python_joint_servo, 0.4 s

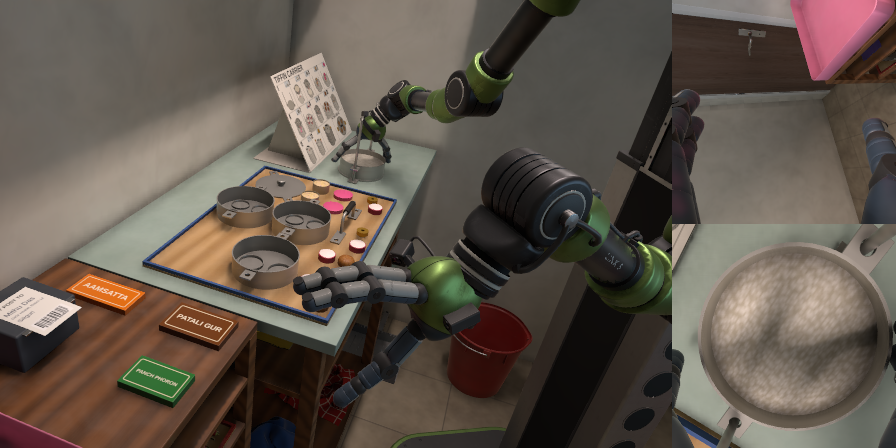R joints 83 26 52 45 -71 69, 231 -786 44, 7 -26 -96, -98 -18 -2, 126, tips 0 -89 136, 12 88 137, -12 88 138. L joints 11 -6 129 0 -92 0, 565 316 324, 92 19 -34, -33 -6 -94, 126, tips 0 75 145, 12 -74 147, -12 -74 147. Torso joints 749. Base. Camera 672 670 663, -22 -84 -49, -97 19 12
right.servo_j([1.444, 0.449, 0.903, 0.782, -1.243, 1.198])
right.gripper.move(0.126)
right.move_thumb(0.000, -0.089, 0.136)
right.move_index(0.012, 0.088, 0.137)
right.move_middle(-0.012, 0.088, 0.138)
left.servo_j([0.198, -0.106, 2.245, -0.001, -1.608, -0.002])
left.gripper.move(0.126)
left.move_thumb(0.000, 0.075, 0.145)
left.move_index(0.012, -0.074, 0.147)
left.move_middle(-0.012, -0.074, 0.147)
torso.move(0.749)
base.move(0.000, 0.000, 0.000)

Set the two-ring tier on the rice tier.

right.servo_j([1.443, 0.397, 1.158, 0.745, -1.388, 1.344])
right.move_thumb(0.000, -0.097, 0.131)
right.move_index(0.012, 0.096, 0.132)
right.move_middle(-0.012, 0.096, 0.132)
